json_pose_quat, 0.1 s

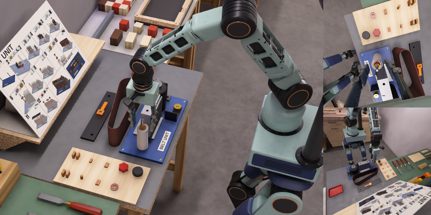R 479 107 131, 0 -1 -100, 100 1 0, 56. Base. Camera 96 1234 1400, 19 -68 -71, -95 -30 3
{"arm": {"position": [0.479, 0.107, 0.131], "rotation": [0.001, 0.704, 0.711, -0.003], "gripper": 0.056}, "base": [0.000, 0.000, 0.000]}

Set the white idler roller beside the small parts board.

{"arm": {"position": [0.479, 0.107, 0.108], "rotation": [0.001, 0.704, 0.711, -0.002]}}
